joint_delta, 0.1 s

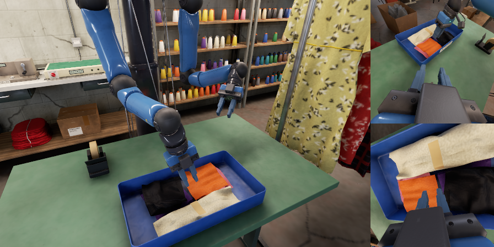R joints -12 28 67 12 -83 13, 629 -52 61, 16 24 -96, 0 -97 -25, 23. L joints 22 -9 121 51 -91 -63, 459 182 178, 50 -64 -58, -79 -62 0, 34. Torso joints 722. Base. Camera 1075 -268 548, -80 36 -49, 41 91 -1

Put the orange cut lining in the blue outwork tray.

R489504530472461515505
